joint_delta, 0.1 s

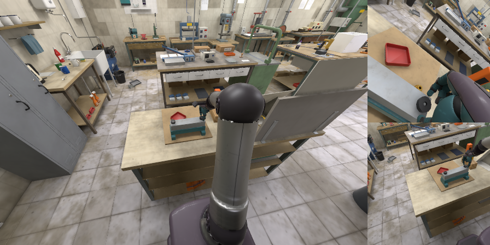R joints 10 28 -7 92 28 28 -37, 620 -106 157, -2 1 -100, 100 1 -2, 25, tips 15 19 124, 15 75 125, 6 44 74, -10 41 64, -21 39 59. Torso joints 678. Base. Camera 23 137 708, 71 -14 -69, -19 -98 0

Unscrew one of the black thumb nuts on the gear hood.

R245519240521382466893500t499500500i500500500m500500500r500500501l501500500
